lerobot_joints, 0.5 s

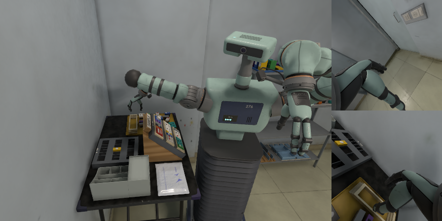R joints -31 108 -117 111 83 99 25, -185 -601 161, 0 0 -100, 23 -97 0, 55, tips 12 5 104, 18 73 105, 3 73 105. L joints 135 40 -83 74 127 -105 97, 534 -6 502, 0 0 -100, -100 0 0, 81, tips 13 10 103, 18 -89 104, 3 -90 105. Torso joints 222. Base. Camera 956 -258 783, -88 -10 -47, -12 99 1
{"right_j1.pos": -30.9, "right_j2.pos": 108.2, "right_j3.pos": -117.3, "right_j4.pos": 110.8, "right_j5.pos": 82.9, "right_j6.pos": 99.1, "right_j7.pos": 24.6, "right_grip.pos": 68, "right_thumb_x.pos": 12.4, "right_thumb_y.pos": 5.4, "right_thumb_z.pos": 104.4, "right_index_x.pos": 17.8, "right_index_y.pos": 73.2, "right_index_z.pos": 105.3, "right_middle_x.pos": 3.2, "right_middle_y.pos": 72.8, "right_middle_z.pos": 105.4, "left_j1.pos": 135.2, "left_j2.pos": 39.6, "left_j3.pos": -82.5, "left_j4.pos": 74.0, "left_j5.pos": 127.2, "left_j6.pos": -104.8, "left_j7.pos": 97.0, "left_grip.pos": 100, "left_thumb_x.pos": 12.7, "left_thumb_y.pos": 10.3, "left_thumb_z.pos": 103.3, "left_index_x.pos": 17.8, "left_index_y.pos": -89.0, "left_index_z.pos": 104.3, "left_middle_x.pos": 3.4, "left_middle_y.pos": -89.5, "left_middle_z.pos": 105.3, "t1.pos": 221.9, "forward.pos": 0.0, "left.pos": 0.0, "turn_left.pos": 0.0}

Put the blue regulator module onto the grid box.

{"right_j1.pos": -41.1, "right_j2.pos": 82.2, "right_j3.pos": -115.0, "right_j4.pos": 101.8, "right_j5.pos": 78.7, "right_j6.pos": 121.7, "right_j7.pos": 4.1, "right_grip.pos": 68, "right_thumb_x.pos": 12.4, "right_thumb_y.pos": 5.7, "right_thumb_z.pos": 104.4, "right_index_x.pos": 18.0, "right_index_y.pos": 74.3, "right_index_z.pos": 105.3, "right_middle_x.pos": 3.1, "right_middle_y.pos": 72.8, "right_middle_z.pos": 105.4, "left_j1.pos": 135.1, "left_j2.pos": 39.5, "left_j3.pos": -82.5, "left_j4.pos": 73.8, "left_j5.pos": 127.1, "left_j6.pos": -104.8, "left_j7.pos": 96.9, "left_grip.pos": 100, "left_thumb_x.pos": 12.7, "left_thumb_y.pos": 10.3, "left_thumb_z.pos": 103.3, "left_index_x.pos": 17.8, "left_index_y.pos": -89.0, "left_index_z.pos": 104.3, "left_middle_x.pos": 3.4, "left_middle_y.pos": -89.5, "left_middle_z.pos": 105.3, "t1.pos": 221.9, "forward.pos": 0.2, "left.pos": -0.1, "turn_left.pos": 0.0}
